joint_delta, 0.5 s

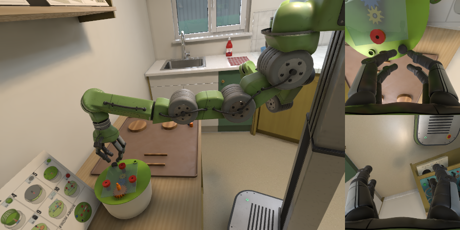R joints 48 -37 47 107 109 161 -29, 251 -385 35, 0 0 -100, 0 100 0, 126, tips 18 -74 147, 18 74 147, -18 74 147, -18 -74 147. L joints 24 49 29 27 131 133 -48, 633 444 157, 0 0 -100, 90 43 0, 21, tips 18 17 146, 18 -20 146, -18 -18 146, -18 19 146. Torso joints 736. Base. Camera 101 812 647, 45 -74 -49, -88 -46 -12

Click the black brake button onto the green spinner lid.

Ri500500500m500500500r500500500 L500501499499500500500483t500492500i500509500m500508500r500492500 B500500500
